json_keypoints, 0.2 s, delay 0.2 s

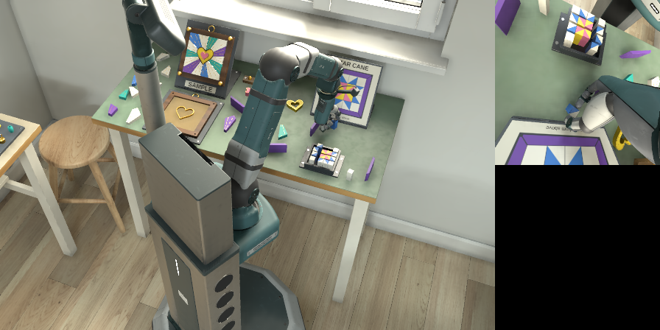R 559 103 806, 60 0 -80, -80 0 -60, 5, tips 18 28 123, 19 57 108, 6 40 64. Base. Camera -520 -737 2108, 42 51 -75, 76 -64 0
{"arm": {"points": [486.2, 103.5, 901.8, 568.7, 103.2, 813.8, 548.5, 103.3, 798.5], "thumb": [17.8, 28.2, 123.1], "index": [18.9, 57.0, 107.6], "middle": [5.6, 40.2, 63.8]}, "base": [0.0, 0.0, 0.000]}

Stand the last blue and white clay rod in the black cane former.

{"arm": {"points": [486.2, 103.5, 901.9, 566.6, 103.3, 812.2, 550.6, 103.3, 800.1], "thumb": [20.5, 37.8, 121.9], "index": [19.1, 57.1, 107.3], "middle": [5.6, 40.6, 64.1]}}
